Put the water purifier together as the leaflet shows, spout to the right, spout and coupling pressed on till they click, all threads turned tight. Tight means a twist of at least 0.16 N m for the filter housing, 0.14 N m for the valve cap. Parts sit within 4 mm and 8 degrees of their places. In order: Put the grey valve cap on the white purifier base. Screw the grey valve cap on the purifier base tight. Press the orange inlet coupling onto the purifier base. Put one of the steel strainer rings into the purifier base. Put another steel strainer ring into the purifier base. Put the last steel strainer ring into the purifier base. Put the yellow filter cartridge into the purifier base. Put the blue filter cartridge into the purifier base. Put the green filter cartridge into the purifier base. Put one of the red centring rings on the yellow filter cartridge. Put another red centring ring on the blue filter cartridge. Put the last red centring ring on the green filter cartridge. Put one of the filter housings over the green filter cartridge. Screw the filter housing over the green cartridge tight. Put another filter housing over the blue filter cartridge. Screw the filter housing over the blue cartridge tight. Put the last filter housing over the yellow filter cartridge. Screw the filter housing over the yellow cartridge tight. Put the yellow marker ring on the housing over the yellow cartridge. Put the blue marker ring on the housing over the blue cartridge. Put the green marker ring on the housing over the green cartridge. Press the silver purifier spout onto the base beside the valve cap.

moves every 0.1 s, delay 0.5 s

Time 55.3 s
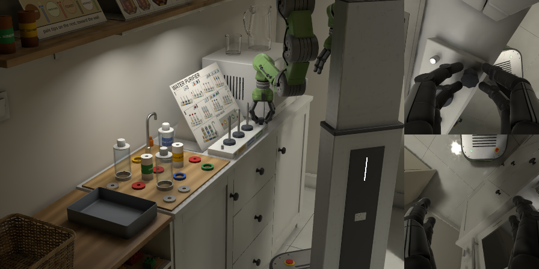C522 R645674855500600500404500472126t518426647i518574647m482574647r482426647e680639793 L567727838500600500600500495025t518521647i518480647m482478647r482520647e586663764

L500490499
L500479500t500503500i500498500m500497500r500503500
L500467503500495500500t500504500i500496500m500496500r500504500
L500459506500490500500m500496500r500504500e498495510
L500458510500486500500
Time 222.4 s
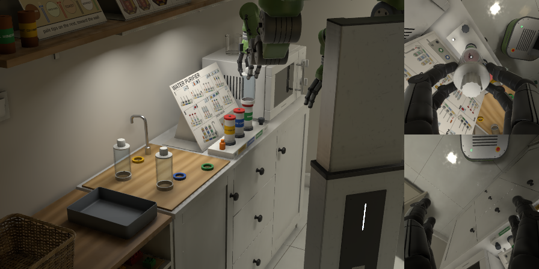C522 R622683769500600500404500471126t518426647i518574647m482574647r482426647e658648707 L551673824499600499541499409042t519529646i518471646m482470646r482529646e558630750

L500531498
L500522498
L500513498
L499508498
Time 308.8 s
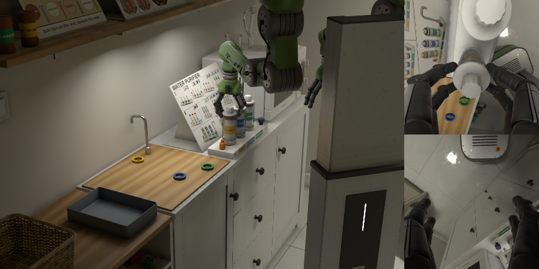C522 R622683769500600500404500471126t518426647i518574647m482574647r482426647e658648707 L530701784500600500595500470046t519530646i518469646m482470646r482531647e554637710

Lt500502500i500498500m500498500r500502500
Lt500502500i500498500m500497500r500502500
Lt500505500i500495500m500495500r500505500
Li500496500r500504500
hold
Li500499500
L500499500500494500500
L500499499500482500500
L500499499500469500500
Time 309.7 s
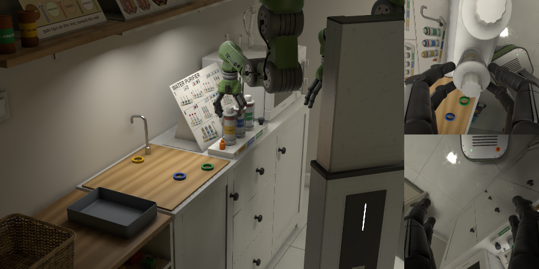C522 R622683769500600500404500471126t518426647i518574647m482574647r482426647e658648707 L530701784500600500595500470055t519535646i518464646m482465646r482535647e553637710

L501499499500458500500
L501499499500451500500
L500500499501449500500
L500500499501448500500
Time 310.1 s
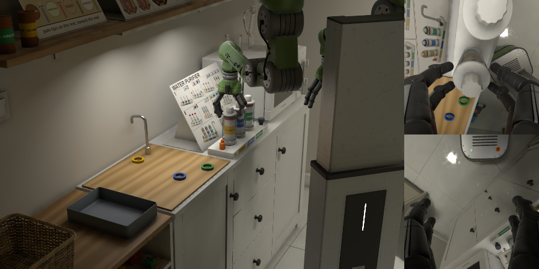C522 R622683769500600500404500471126t518426647i518574647m482574647r482426647e658648707 L530701784500600500597500477058t519537646i518463646m482464646r482536647e553637711

L500499499500448500500
L501499499500449500500
L501500499500449500500
L501499499500448500500
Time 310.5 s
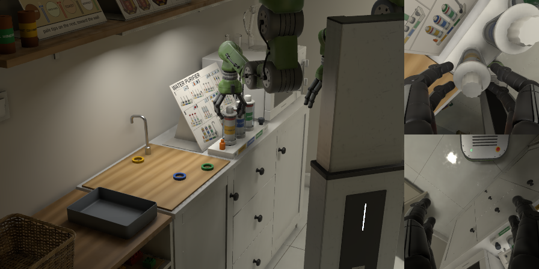C522 R622683769500600500404500471126t518426647i518574647m482574647r482426647e658648707 L530701784500600500588500548058t519537646i518463646m482463646r482537647e553640710

L500499500500449500500
L500500499500449500500
L500500499500448500500
L500499499500448500500
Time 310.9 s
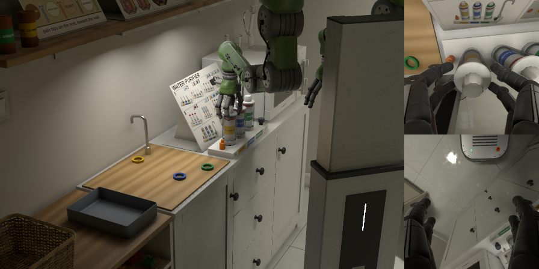C522 R622683769500600500404500471126t518426647i518574647m482574647r482426647e658648707 L530701784500600500529500596058t519537646i518463646m482463646r482537647e553644710

L501499499500449500500
L501499499500449500500
L500499499500449500500
L500499499500448500500
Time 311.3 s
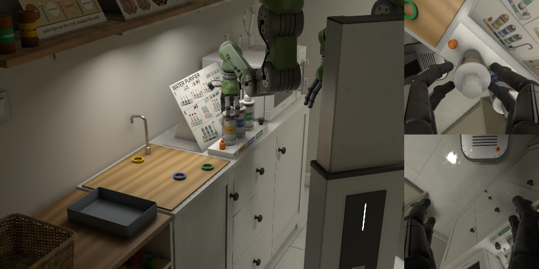C522 R622683769500600500404500471126t518426647i518574647m482574647r482426647e658648707 L530701784500600500463500593058t519537646i518463646m482463646r482537647e553647711

L500500499500449499500
L501499500500449500500
L501499499500448500500
L500499499500448500500
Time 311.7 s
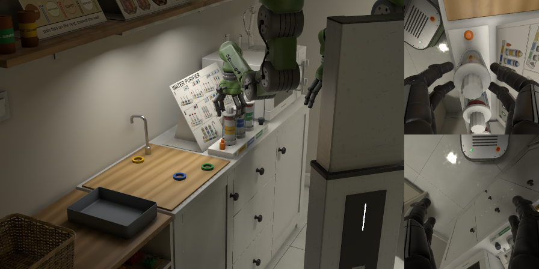C522 R622683769500600500404500471126t518426647i518574647m482574647r482426647e658648707 L530701784500600500405500532058t519537646i518463646m482463646r482537647e553650711

L500499499500449500500
L500500499500449500500
L501500499500448500500
L500499499500454500500t500495500i500505500m500505500r500495500
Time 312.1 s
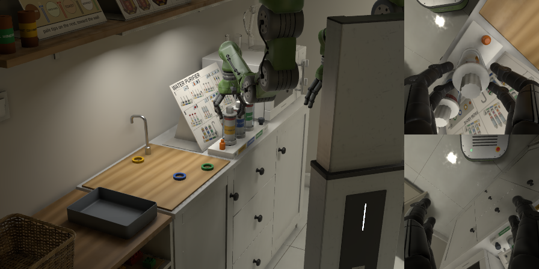C522 R622683769500600500404500471126t518426647i518574647m482574647r482426647e658648707 L530701784500600500410500457058t519537646i518463646m482463646r482537647e553652712

L500499499501463500500
L500499499501476500500t500495500i500505500r500495500
L501500499500489500500t500495500i500505500m500505500r500495500
Lt500495500i500499500r500495500
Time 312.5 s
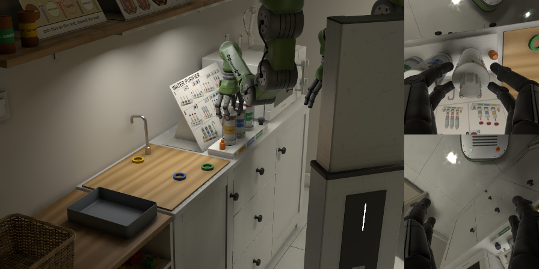C522 R622683769500600500404500471126t518426647i518574647m482574647r482426647e658648707 L530701784500600500465499406058t519537646i518463646m482463646r482537647e553655712

Lt499500500i500501500m500500501r500499500
Lt500495499i500509498m500508499r500492498
Lt500490497i500518496m500516496r500485496
Lt500486496i500522494m500522494r500479494
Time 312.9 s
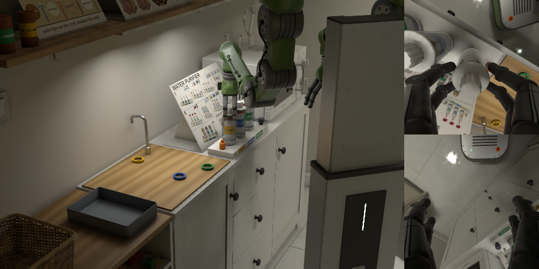C522 R622683769500600500404500471126t518426647i518574647m482574647r482426647e658648707 L530701784500600500503500400048t519531646i518468647m482468646r482531647e553656712

L500499499
hold
Lm500519495
L500499499500502500500
L500499499500512500500
L500499499500524500500
L500499499500537500500
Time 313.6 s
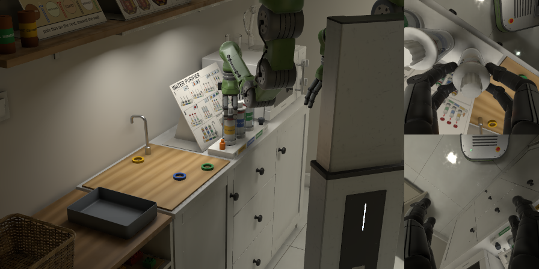C522 R622683769500600500404500471126t518426647i518574647m482574647r482426647e658648707 L530701784500600500503500400043t519529646i518470646m482470646r482529646e553656712

L500499498500546500500
L500499498500550500500
L501499499500552500500
L501499498500552500500
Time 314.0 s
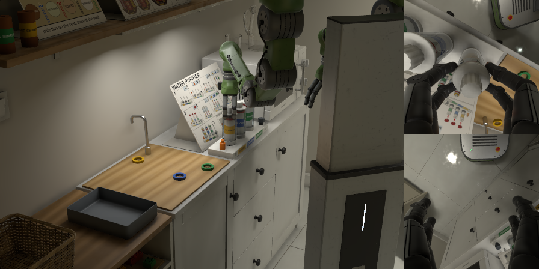C522 R622683769500600500404500471126t518426647i518574647m482574647r482426647e658648707 L530701784500600500478500402043t519529646i518470646m482470646r482529646e553656712

L501499498500551500500
L501499498500552500500
L501499498500552500500
L500499498500551500500
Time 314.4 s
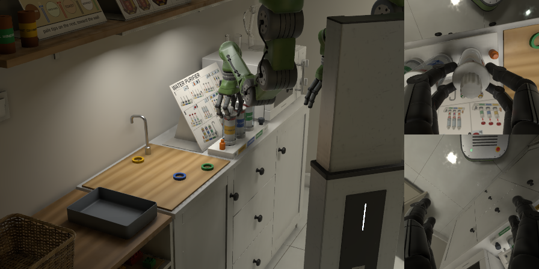C522 R622683769500600500404500471126t518426647i518574647m482574647r482426647e658648707 L530701784500600500423500436043t519529646i518470646m482470646r482529646e553654712

L500499498500552500500
L501499498500551500500
L500499498500552500500
L500499498500552500500
